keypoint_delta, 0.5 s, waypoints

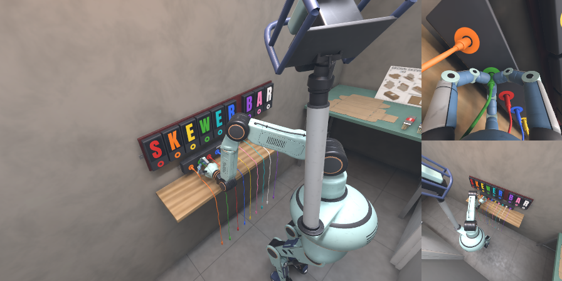R -144 796 936, -61 3 79, 67 -50 55, 7, tips 0 -12 131, 9 5 132, -10 5 131. Base. Camera 1661, -6 56 83, 99 10 0

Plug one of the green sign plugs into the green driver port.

R501500500496502498502498503t500519484i475485472m525486474 B500500500
